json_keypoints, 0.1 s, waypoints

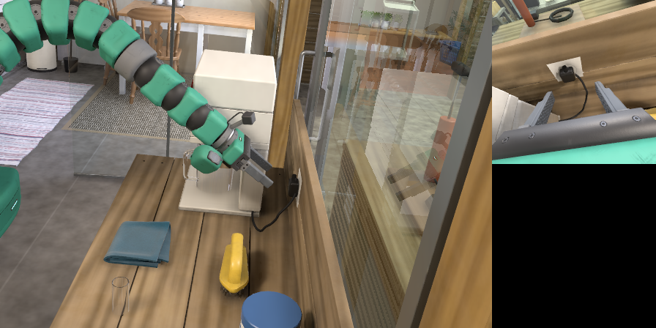R 766 57 1027, 80 0 -60, 0 -100 0, 77. Camera 682 -1066 1579, 3 90 -43, 99 2 10
{"arm": {"points": [670.2, 56.7, 1098.3, 766.2, 105.7, 1026.6, 766.6, 8.4, 1026.6]}}

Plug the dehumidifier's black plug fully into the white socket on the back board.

{"arm": {"points": [634.0, 41.9, 1117.6, 729.8, 93.0, 1045.8, 730.2, -7.8, 1045.3]}}
